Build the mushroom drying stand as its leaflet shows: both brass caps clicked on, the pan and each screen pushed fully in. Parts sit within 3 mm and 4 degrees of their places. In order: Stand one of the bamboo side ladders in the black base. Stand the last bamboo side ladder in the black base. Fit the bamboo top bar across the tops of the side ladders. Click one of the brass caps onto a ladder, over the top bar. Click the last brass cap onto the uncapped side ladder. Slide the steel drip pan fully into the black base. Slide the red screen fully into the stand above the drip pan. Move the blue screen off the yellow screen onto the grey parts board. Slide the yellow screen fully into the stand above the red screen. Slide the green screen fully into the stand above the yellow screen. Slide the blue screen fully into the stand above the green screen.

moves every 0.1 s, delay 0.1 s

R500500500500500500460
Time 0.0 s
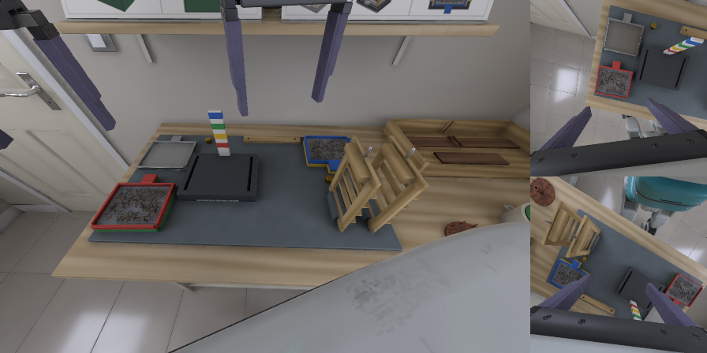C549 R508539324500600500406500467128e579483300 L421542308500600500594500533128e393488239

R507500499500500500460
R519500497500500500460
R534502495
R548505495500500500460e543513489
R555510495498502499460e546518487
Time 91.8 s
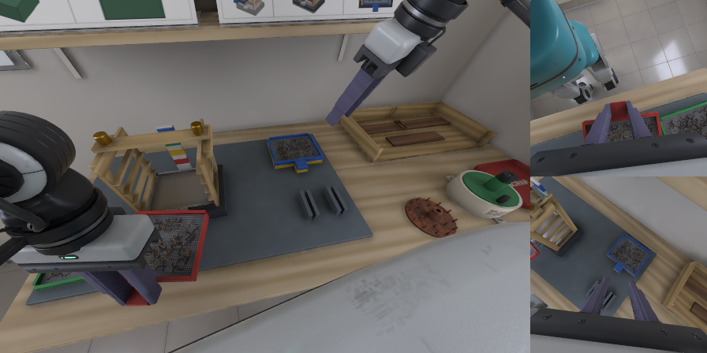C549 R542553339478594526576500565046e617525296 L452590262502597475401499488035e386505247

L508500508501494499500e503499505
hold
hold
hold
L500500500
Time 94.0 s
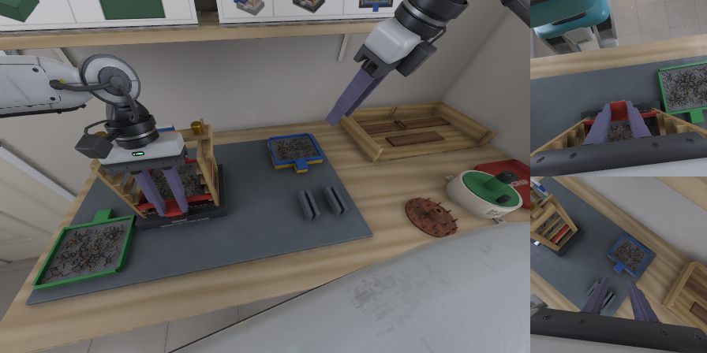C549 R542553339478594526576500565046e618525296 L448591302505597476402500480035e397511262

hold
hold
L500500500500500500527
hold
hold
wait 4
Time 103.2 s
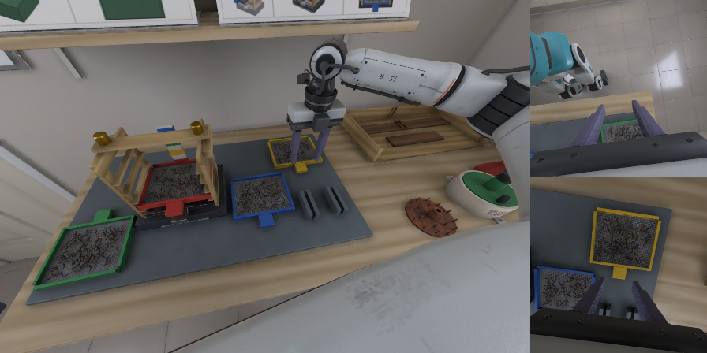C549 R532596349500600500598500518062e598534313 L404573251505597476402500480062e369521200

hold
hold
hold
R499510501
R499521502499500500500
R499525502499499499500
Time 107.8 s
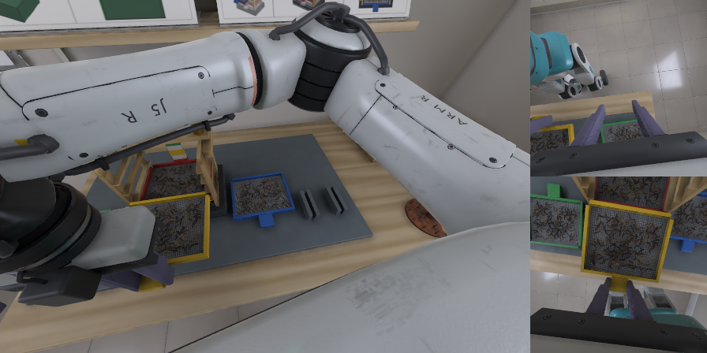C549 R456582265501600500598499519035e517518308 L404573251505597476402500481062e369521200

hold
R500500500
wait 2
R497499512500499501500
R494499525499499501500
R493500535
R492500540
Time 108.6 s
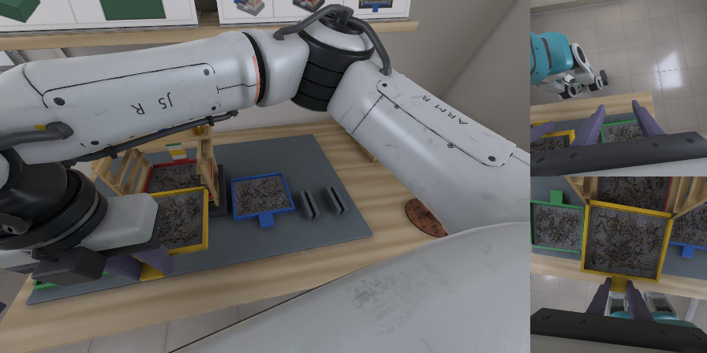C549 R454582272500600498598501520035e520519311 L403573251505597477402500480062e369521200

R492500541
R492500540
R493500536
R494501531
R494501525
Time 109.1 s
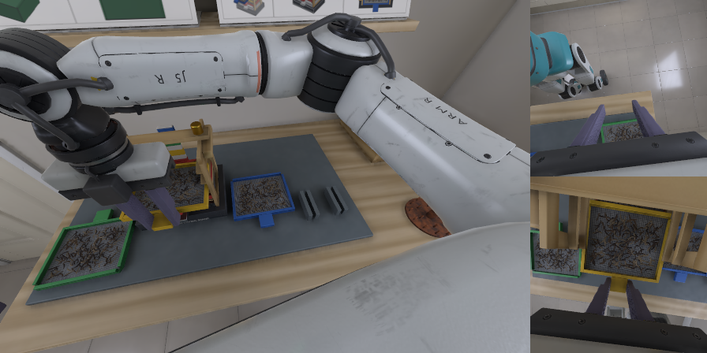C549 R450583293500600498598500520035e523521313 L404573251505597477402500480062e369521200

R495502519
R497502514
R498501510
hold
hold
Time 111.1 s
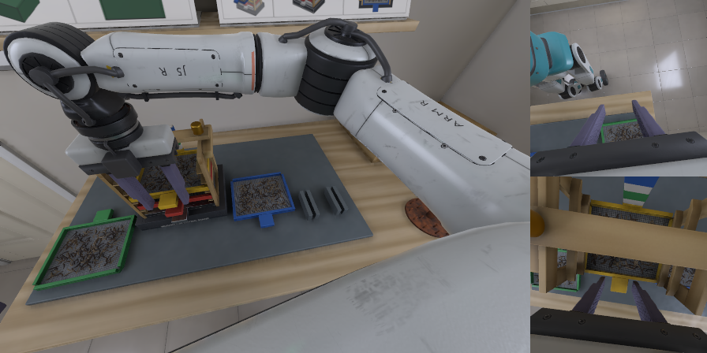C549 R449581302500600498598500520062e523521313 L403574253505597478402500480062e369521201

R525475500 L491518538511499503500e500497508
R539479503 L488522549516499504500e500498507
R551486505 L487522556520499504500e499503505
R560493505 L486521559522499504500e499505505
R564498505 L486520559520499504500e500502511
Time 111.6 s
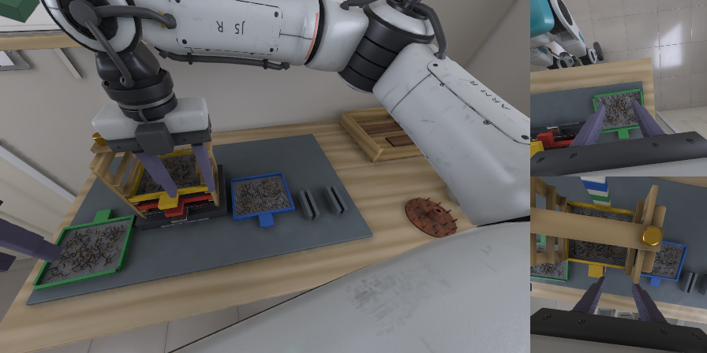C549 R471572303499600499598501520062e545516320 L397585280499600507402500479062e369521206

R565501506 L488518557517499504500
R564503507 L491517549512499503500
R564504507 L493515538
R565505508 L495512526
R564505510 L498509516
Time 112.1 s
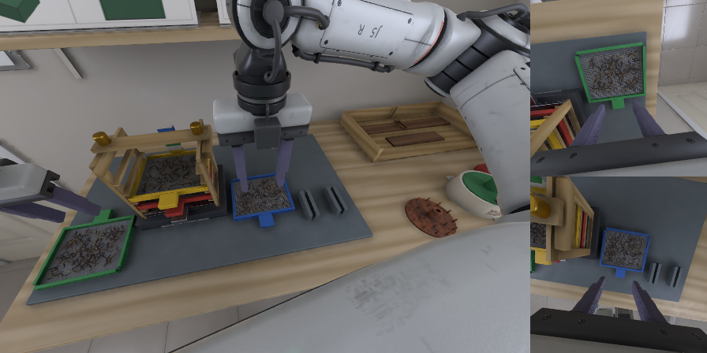C549 R507573307499600499598501520062e580521319 L392594303495597523403500478062e370521217

R563505512 L499504507
R563505514
R562504516 L500500499501500500500
R561502519
R554501519
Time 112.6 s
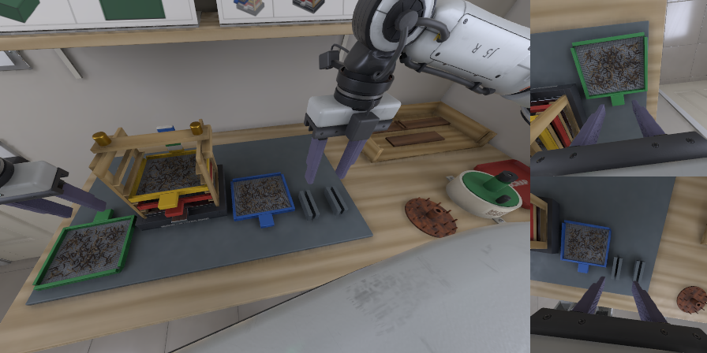C549 R541575315499600499598501520062e612528302 L392595305495597524403500478062e370521218

R545501517
R531500512
R520499507
R509499503
R503500501
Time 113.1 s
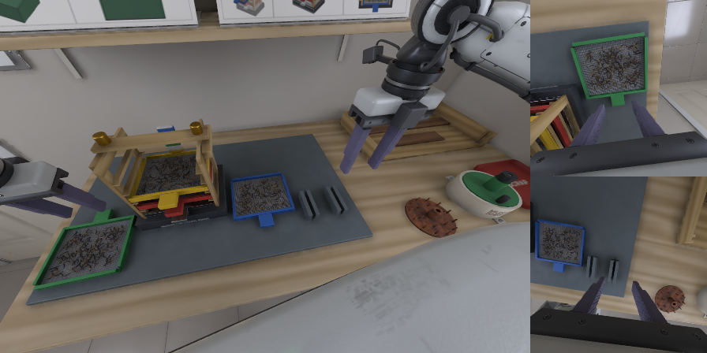C549 R556575321500600498598501520062e621531292 L392595305495597524403500478062e370521218

hold
hold
L500510503500501500500
L500521506
L499525507
L499523507500501500500e502503511
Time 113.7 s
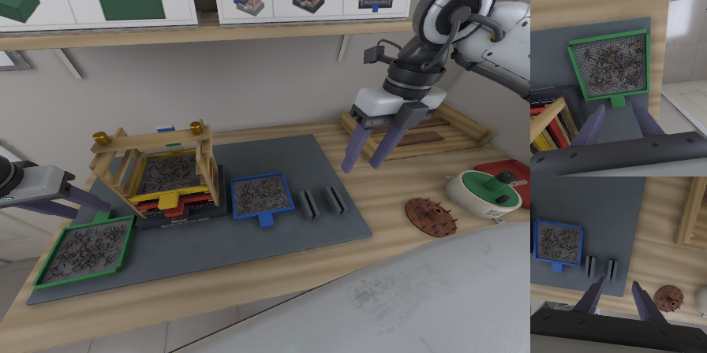C549 R556575321500600498598500520062e621531292 L392601306495597524402500479062e370523221

L500518505
L500512504500500501460
L499507502500500501460
L500503500500500500460
L500501500
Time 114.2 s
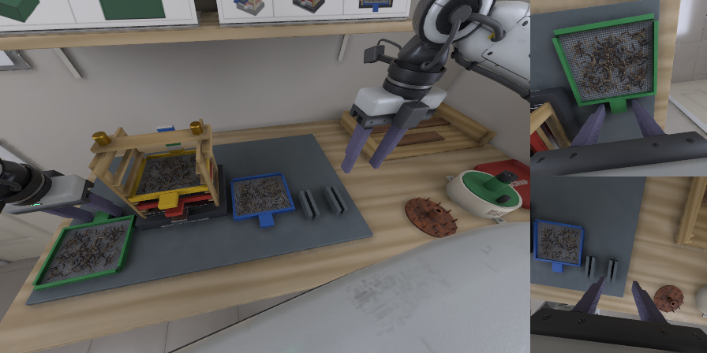C549 R556575321500600498598500520062e621531292 L392608309494597523402499479057e371524224

L500500500500500500460
L500500500500500500490
L500500500500500500490
L500500500500500500490
hold
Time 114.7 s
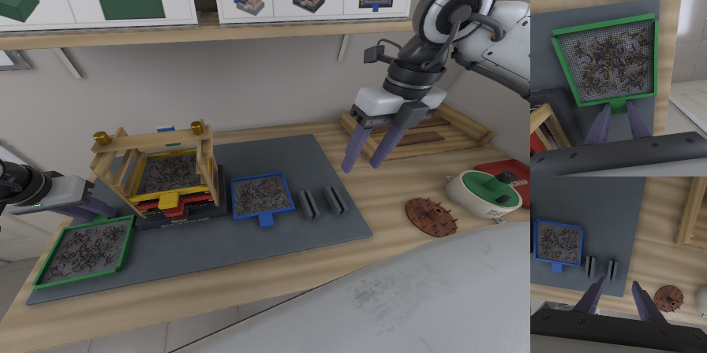C549 R556575321500600498598500520062e621531292 L392608309495597523402500479035e371524224

hold
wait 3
L502489499500502500500
L506477496500507500500
L517469487500518500500
L529465478500530500500
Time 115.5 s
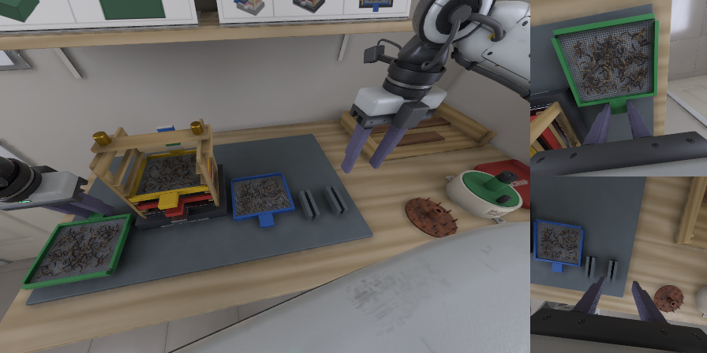C549 R556575321500600498598500520062e621531292 L395600306498597524400499493035e370522220

L534467473500537500500
L534471471499541500500e498496480
L532475470499542499500e500495485
L530477470499542499500
L529479469499541500500
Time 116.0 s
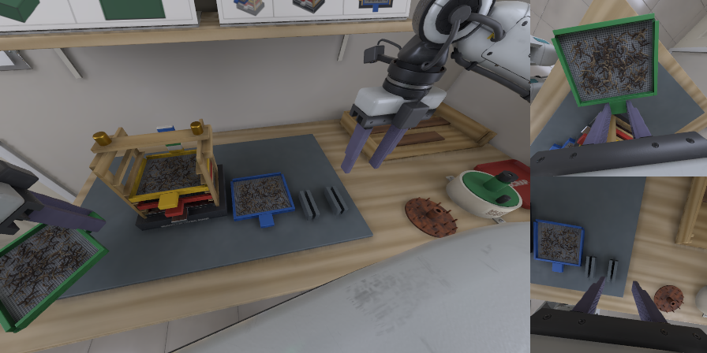C549 R556575321500600498598500520062e621531292 L413584290515597520423499563035e369521210

L527480468499541500500
L525481467499542500500
L524482467499542500500
L523483467499542500500
L522484467499541500500e503490506
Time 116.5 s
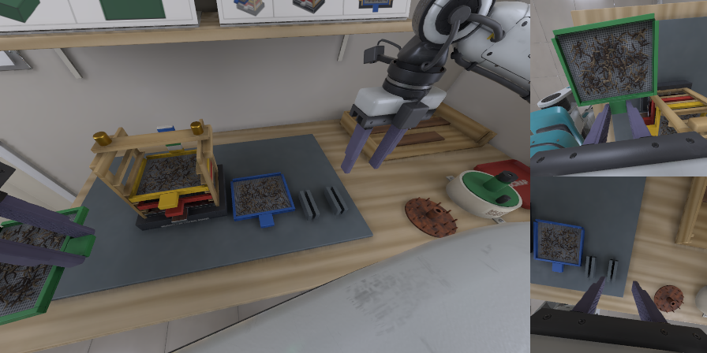C549 R556575321500600498598500520062e621531292 L427574272524597504491499600035e369520208

L523486468499541500500
L524487471499541500500
L525490476499541500500
L527494482499541500500e509482531
L529499491500541500500
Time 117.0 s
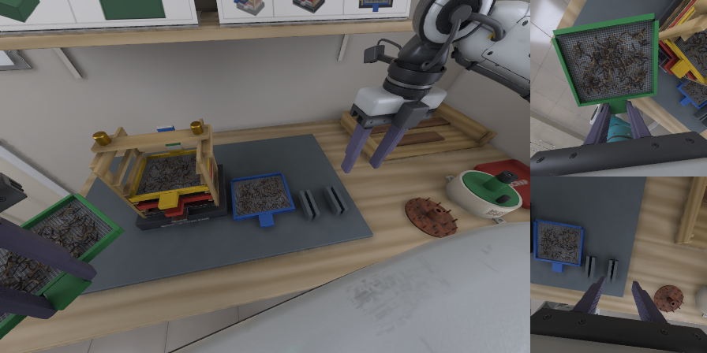C549 R556575321500600498598500520062e621531292 L440568257518597485565500576035e372512218

L530503501500540500500
L528508510500536500500
L525510516500531500500e524493548
L518509516500521499500e520496534
L511507513501512499500
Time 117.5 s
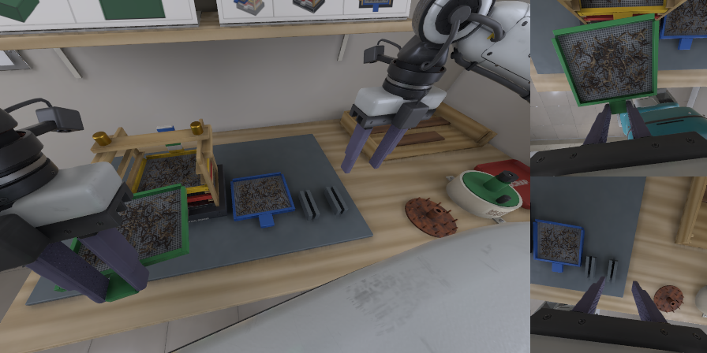C549 R556575321500600498598500520062e621531292 L454572262505597476597500523035e384507244

L505504507
L501501502501501500500
hold
hold
hold
L498500512
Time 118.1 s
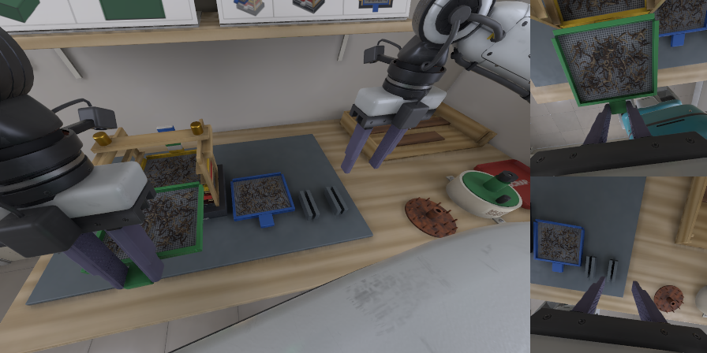C549 R556575321500600498598500520062e621531292 L456573264505597477598500519035e385507246

L496500526
L494500535
L492500540e510501513
L491500541
L492500540
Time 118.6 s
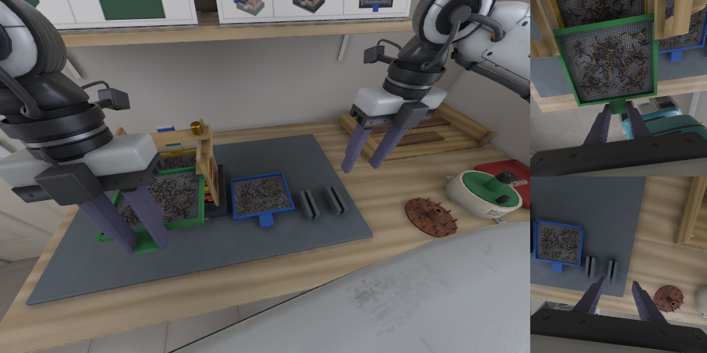C549 R556575321500600498598500520062e621531292 L453573280505597476598500519035e389509253

L493501536
L494501531
L494501525
L496501520
L497501515
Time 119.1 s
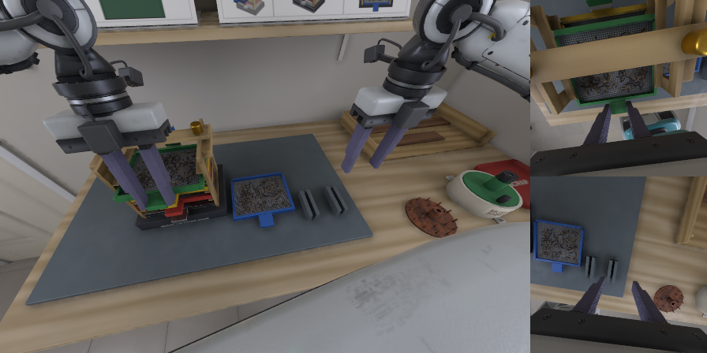C549 R556575321500600499598500520062e621531292 L449573298505597476598500519035e394512260

L498500510e505497504
L499500505
hold
hold
hold
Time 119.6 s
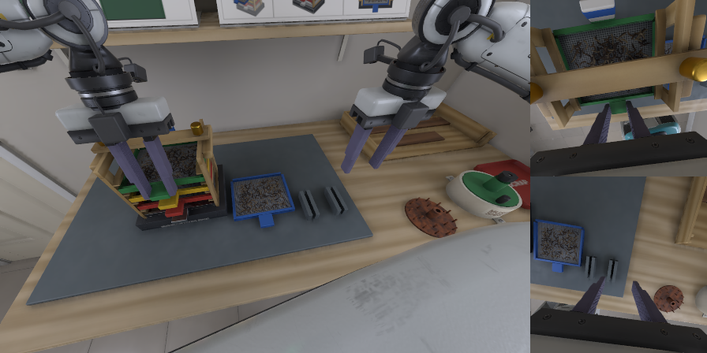C549 R556575321500600498598500520062e621531292 L448574302505597477598500519035e396511261

hold
L500500500500500500527
hold
hold
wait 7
R488505498499500500500 L498494498
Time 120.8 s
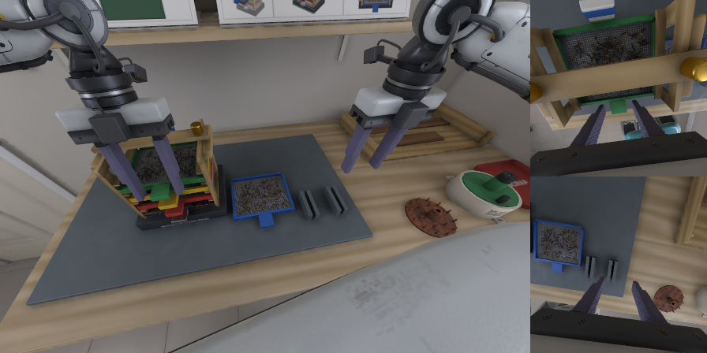C549 R556575321500600498598500520062e621531292 L448574302505597477598500519062e396511261

R474510495498500500500 L495489496
R460516490495500499500 L491490493
R450520486492501498500e462500537 L489494490
R445521484490501498500e453498538 L486496486
R444519483489501498500e449501535 L482498480
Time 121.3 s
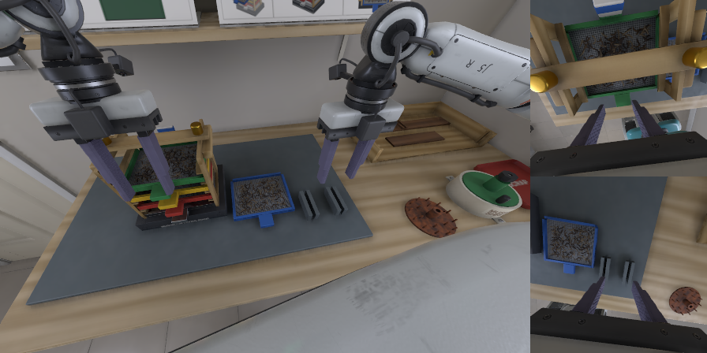C549 R537583316502599489598500520062e604531309 L444570298505597477598500519062e391510255

R443517482491501499500e448507530 L474501469
R444516483494501499500e447508525 L466504459e469504458
R450515486496500500500 L461506453
R458514489499500501500 L459507451
R472512493 L457506451
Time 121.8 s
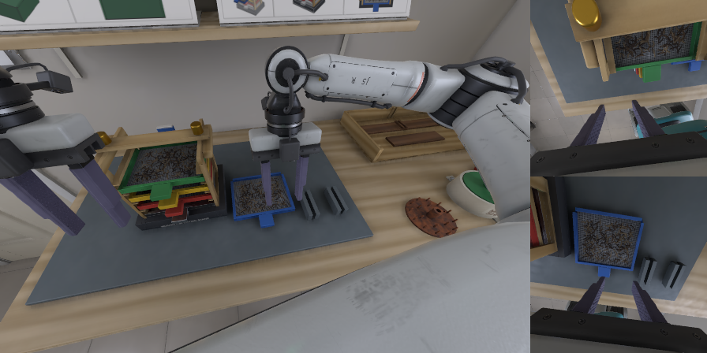C549 R508592307505597476598499519062e577534321 L427571277505597478598499519062e375515231

R484509496 L456503452
R493505498 L461501456
L467500463
L476500474
L485500484
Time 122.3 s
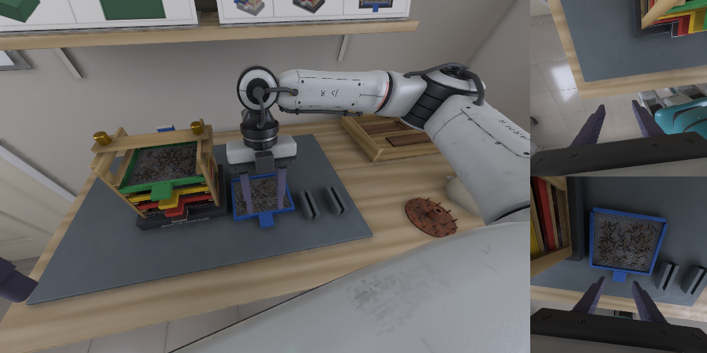C549 R501595306505597476598500518062e573535322 L406573254505597478598499519062e368525204

L493500492
hold
hold
hold
R501510498
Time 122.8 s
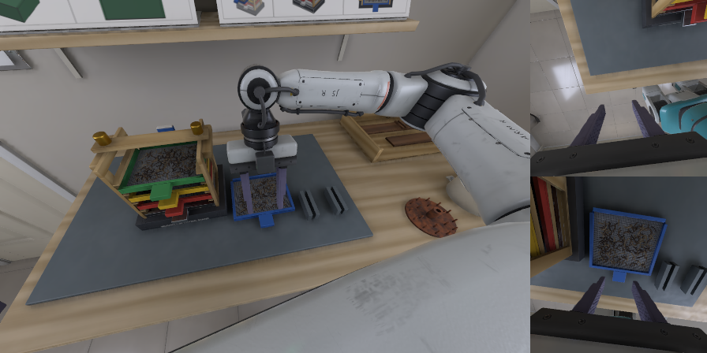C549 R501595306504597476598500519062e573535322 L404573251505597477598500519062e368525201

R502520495
R503524494
R502522495
R502518496
R501512497500500500460
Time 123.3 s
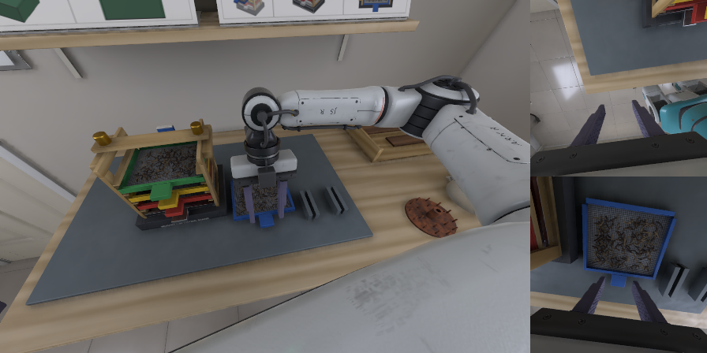C549 R502606303504597476598500519062e574541321 L404573251505597477598500519062e368525201

R500507498500500500460
R500503499500500500460
R500501500500500500460
R500500500500500500465
hold
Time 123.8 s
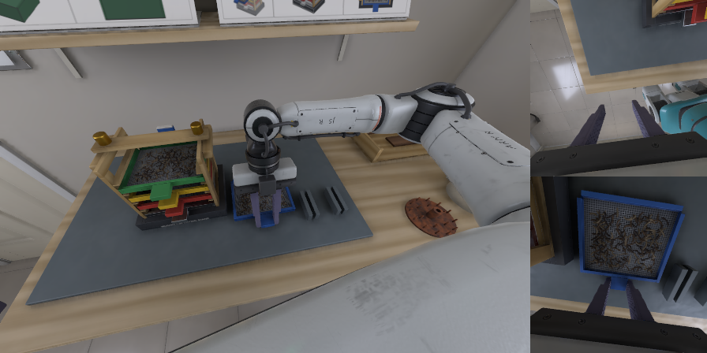C549 R502608302504597476598500519035e574542321 L404573251505597477598500519062e368525202

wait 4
R500490498
R501479495
R504468484
R507462470
R507460461
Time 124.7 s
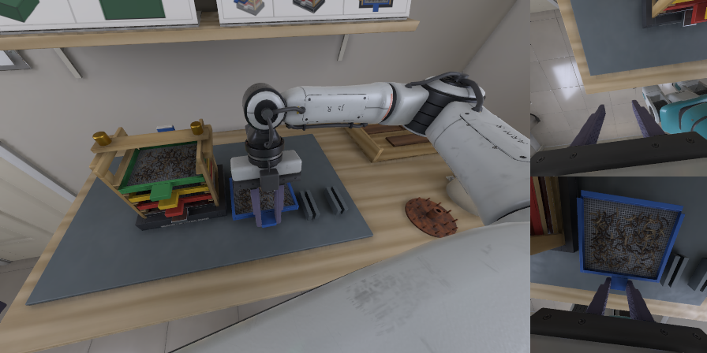C549 R504595295504597477598500518035e575536321 L404573251505597477598500519062e368525201

R503460457e491475501
R495461456 L499500500
R487462456
R475466459499499500500
R463472465499499500500
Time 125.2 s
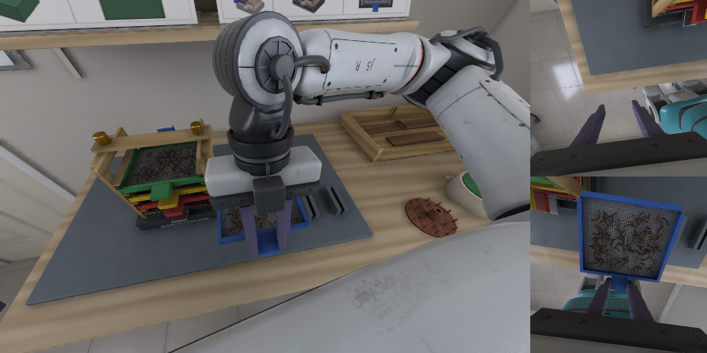C549 R499575272505597477598500519035e561522322 L403573251505597477598500519062e368525201

R453478474 L500500500
R447482482
R444487489
R443490495
R449493499
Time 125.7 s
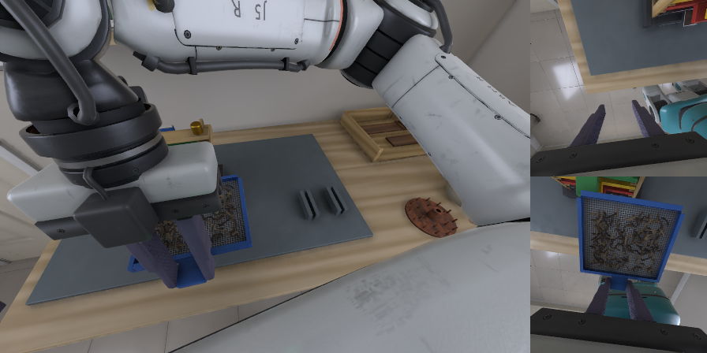C549 R470565263506597476598499520035e531513315 L403573251505597477598500519062e368525202

R458496502
R470498504
R481500505
R491500504
hold
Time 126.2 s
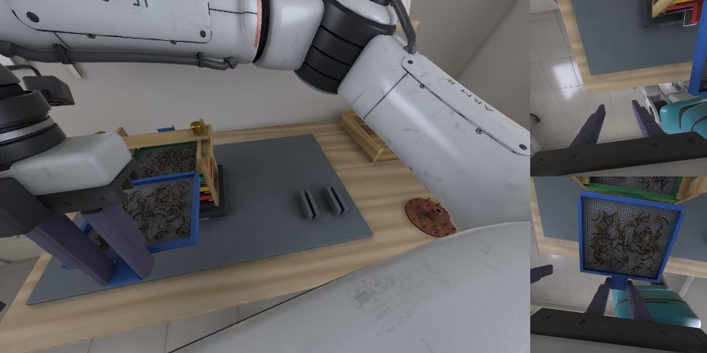C549 R456564264505597476598500519035e520513309 L404573251505597477598500519062e368525201

hold
hold
hold
R498500513
R495500526
R493501535
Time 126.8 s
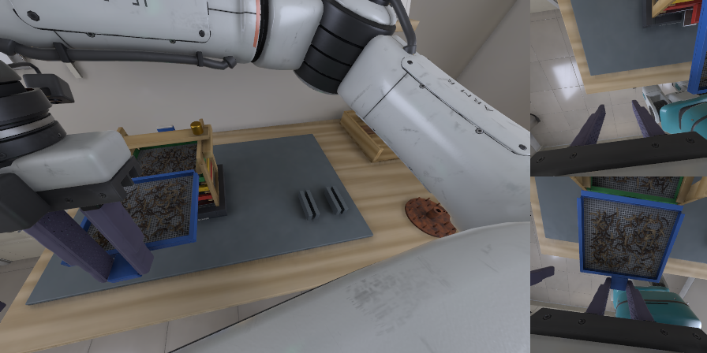C549 R455564268505597476598500519035e521513310 L403573251505597477598500519062e368525202

R492501540
R492500541
R492500540
R493501536
R493502531
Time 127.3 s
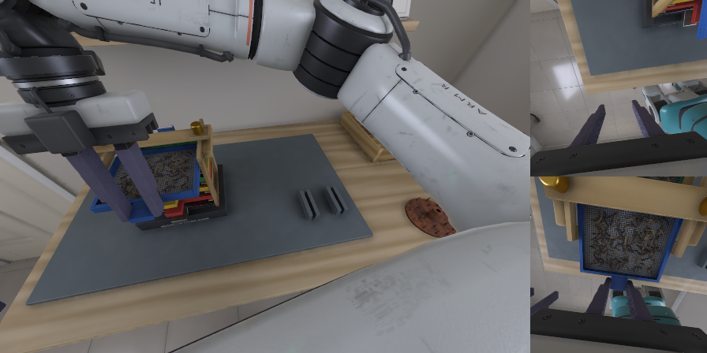C549 R451565289505597475598500519035e521515310 L403573251505597477598500519062e368525201

R495502525
R496501520
R497501514
R498501510
R499501505
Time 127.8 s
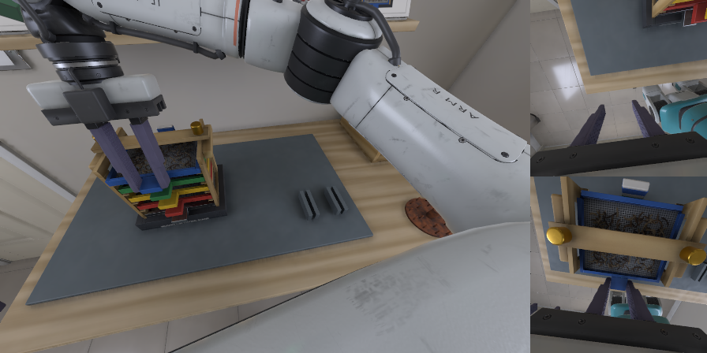C549 R449565301505597476598500519035e518515309 L403573251505597477598500519062e368525201

hold
hold
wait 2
R500501500500500500527
hold
hold
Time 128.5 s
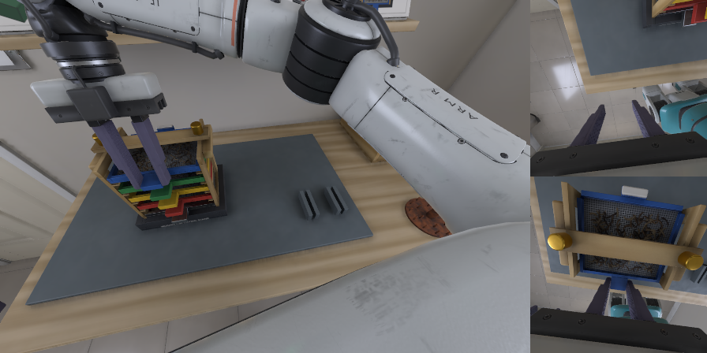C549 R448565302505597477598500519048e518516309 L403573251505597477598500519062e368525201

R500500500
hold
hold
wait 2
R500490499
R500480496e500483494
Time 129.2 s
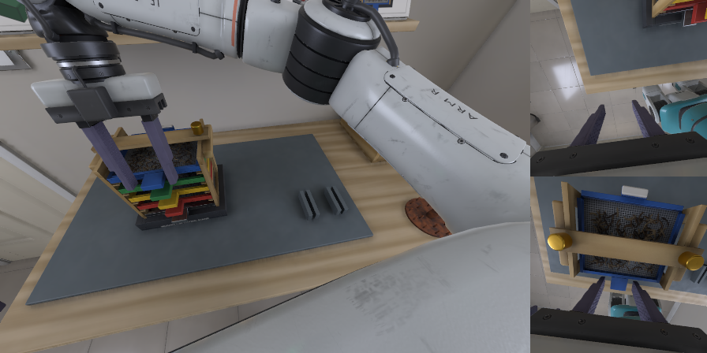C549 R449565302505597476598500519062e518515308 L403573251505597477598500519062e368525201

R503473484e503478494
R506471471e507475494
R508473461e509473493
R509476457
R508480461
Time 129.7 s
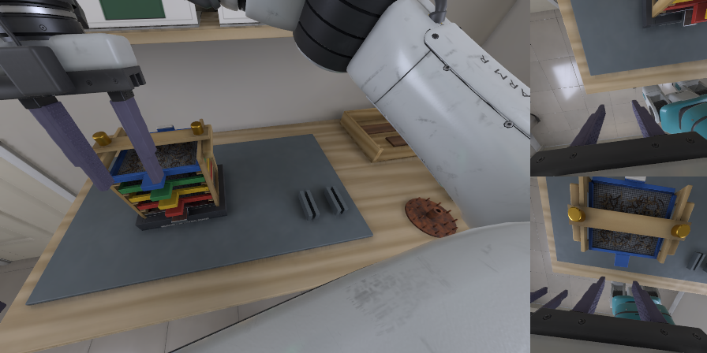C549 R451551288505597477598500519062e522501305 L403573251505597477598500519062e368526201

R506484469
R505488479
R503492487
R501495494
hold
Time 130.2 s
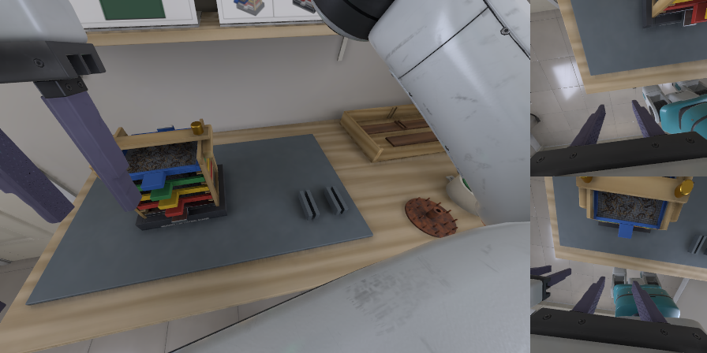C549 R454544275505597477598500519062e522497303 L403573251505597477598500519062e368525201

hold
hold
hold
hold
hold
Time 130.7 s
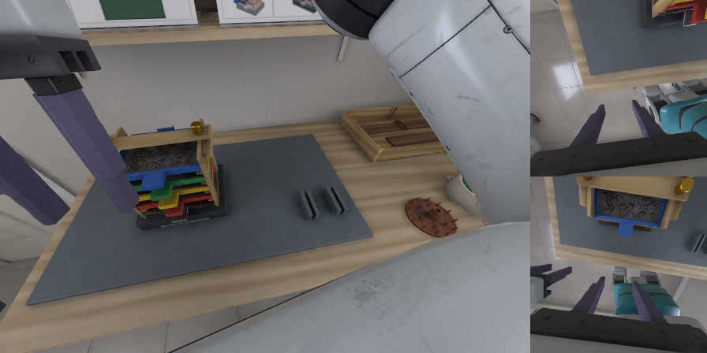C549 R454543274505597476598500519062e522497303 L403573251505597477598500519062e368525201

hold
hold
hold
hold
hold
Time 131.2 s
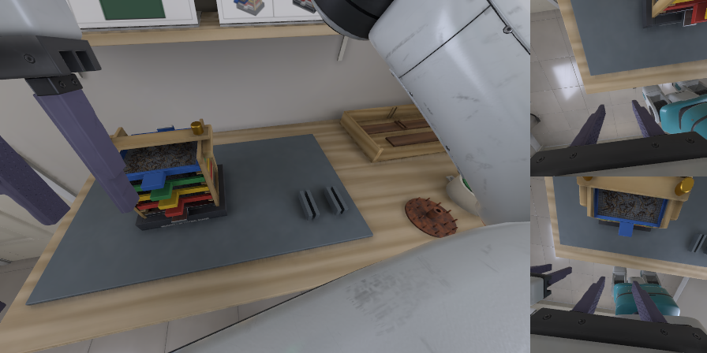C549 R454543275505597476598500519062e522497303 L403573251505597477598500519062e368525201

done
